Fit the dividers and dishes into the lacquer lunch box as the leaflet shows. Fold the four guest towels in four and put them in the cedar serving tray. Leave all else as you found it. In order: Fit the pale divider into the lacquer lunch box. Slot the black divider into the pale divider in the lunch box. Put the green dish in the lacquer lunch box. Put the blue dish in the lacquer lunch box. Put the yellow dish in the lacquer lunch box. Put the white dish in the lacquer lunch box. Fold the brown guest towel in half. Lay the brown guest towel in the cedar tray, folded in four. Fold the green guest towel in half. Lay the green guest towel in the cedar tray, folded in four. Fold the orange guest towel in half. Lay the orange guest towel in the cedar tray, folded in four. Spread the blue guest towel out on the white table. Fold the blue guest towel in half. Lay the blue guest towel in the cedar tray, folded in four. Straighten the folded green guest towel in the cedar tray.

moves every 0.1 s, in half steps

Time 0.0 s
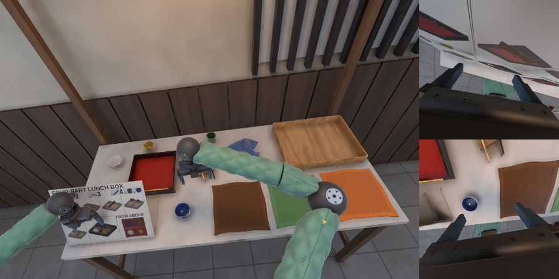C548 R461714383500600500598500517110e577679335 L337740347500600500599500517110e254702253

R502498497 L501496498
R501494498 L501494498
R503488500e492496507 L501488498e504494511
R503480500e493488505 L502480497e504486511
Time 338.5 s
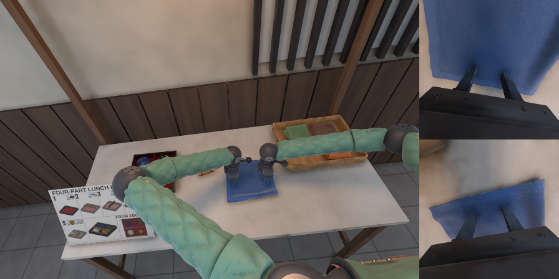C548 R545768416500600500503500400056e665677392 L503768415500600500502500400054e420651341

hold
hold
hold
R501498498
R501500498 L501498498
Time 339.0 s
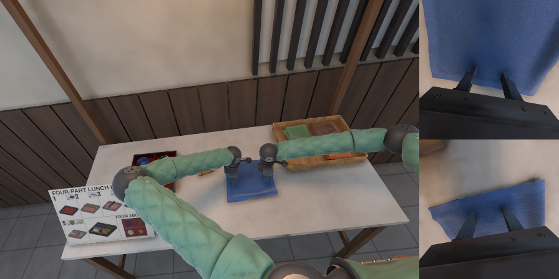C548 R545768416500600500503500400056e665677392 L503768415500600500502500400054e421650341

R502502497 L501502498
R504504498 L501504498
R504504498 L501502498
R501504498 L501502498
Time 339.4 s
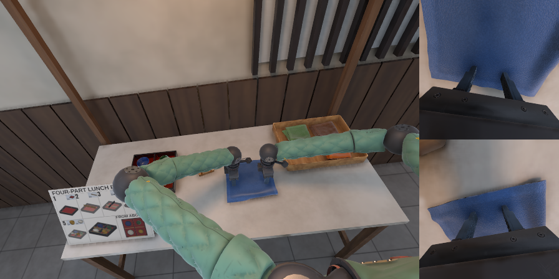C548 R545769416500600500503500400056e665677392 L503769415500600500502500400054e421651341

hold
L501502498
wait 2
R502504497500500500492 L501502498500500500493
hold
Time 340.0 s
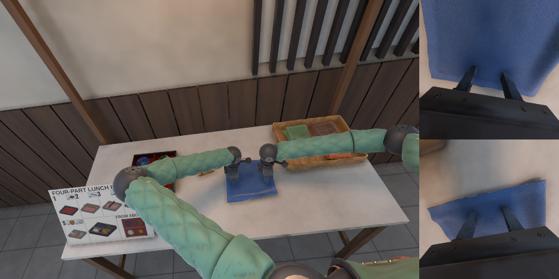C548 R545769416500600500503500400054e664678392 L503769415500600500502500400051e421651341

R503502500
L502502497
R502504497500502500494 L502502497500500500494
R502502497
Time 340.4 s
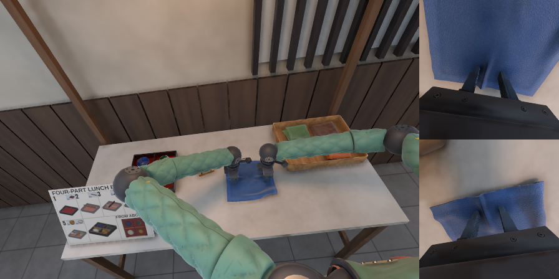C548 R545769416500600500502500400042e664678392 L503769415500600500502500400042e421651341

R502502497500500500500
hold
R502502497500500500494 L502502497500500500493
hold
R502504497
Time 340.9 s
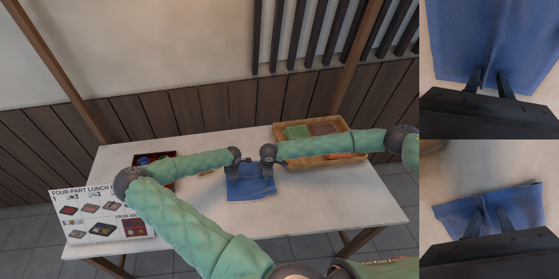C548 R545769416500600500502500400036e664678392 L503769415500600500502500400035e421651341

hold
R502502497500500500493 L502502497499500502494
hold
hold
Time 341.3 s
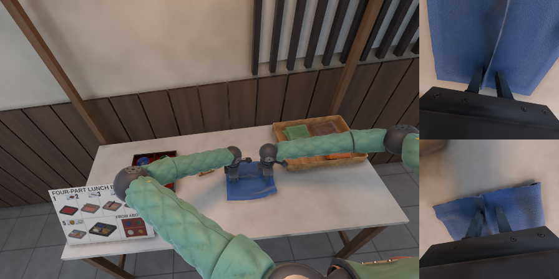C548 R545769416500600500502500400029e664678392 L503769415500600500502500400029e421651341

hold
R502504497500500500494 L502502497500500500493
hold
R502502497
hold
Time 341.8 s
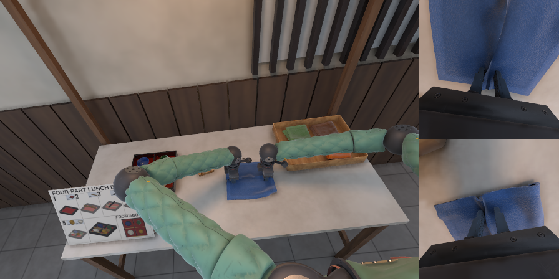C548 R545769416500600500502500400024e664678392 L503769415500600500502500400023e421651341

R502502497500500500493 L502502497500502500494
R502504497
L501502496500500500500
R502502497
